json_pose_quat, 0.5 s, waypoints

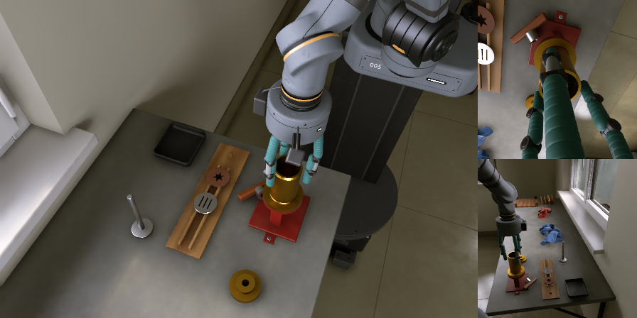R 473 -125 169, 1 0 -100, -85 53 -1, 65. Base. Camera 929 -47 826, -55 -21 -81, -37 93 1
{"arm": {"position": [0.473, -0.125, 0.169], "rotation": [0.002, -0.482, 0.876, -0.002], "gripper": 0.065}, "base": [0.000, 0.000, 0.000]}

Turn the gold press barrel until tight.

{"arm": {"position": [0.474, -0.125, 0.168], "rotation": [0.002, -0.884, 0.467, 0.000]}}
